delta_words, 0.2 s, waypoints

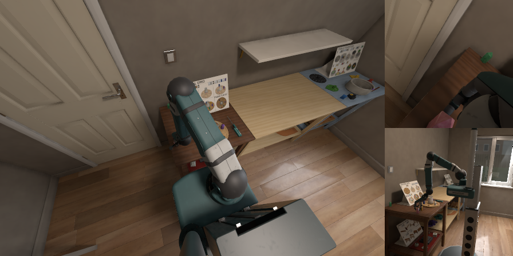R -125 858 449, -11 99 -5, -40 0 92, 19, tips 16 23 125, 16 71 125, 6 44 74. Base. Head -19 56. Camera 1661, 0 83 56, 100 0 0

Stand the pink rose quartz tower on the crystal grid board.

R down 2 tipaway 0 close 9t499507499i499494500m500500500 B500500499
